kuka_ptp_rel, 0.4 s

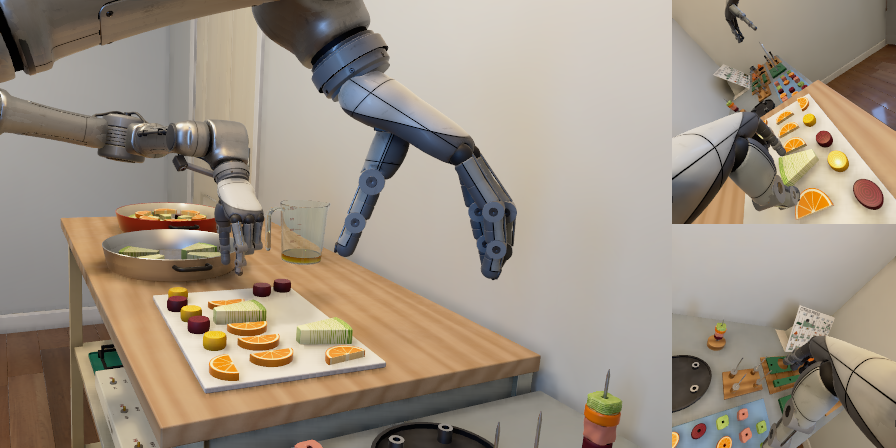R joints -5 95 25 89 -110 83 -139, 502 -663 272, 0 0 -100, 71 -71 0, 104, tips 9 -10 133, 25 112 135, 7 113 135, -11 113 131. L joints 72 36 -65 110 84 -59 -2, 555 -74 106, -4 0 -100, -5 100 0, 32, tips 13 -17 134, 16 -84 135, 7 -47 80, -11 -44 71. Torso joints 715. Base. Camera 187 -1065 385, 49 85 -19, 87 -49 7

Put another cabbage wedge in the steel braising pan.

R: PTP_REL {A1 -0.03, A2 0.04, A3 0.09, A4 0.15, A5 -0.02, A6 0.09, A7 0.12}
L: PTP_REL {A1 0.38, A2 -5.14, A3 -1.37, A4 -5.11, A5 -0.86, A6 0.88, A7 -3.85}
L: GRIP(32.0)
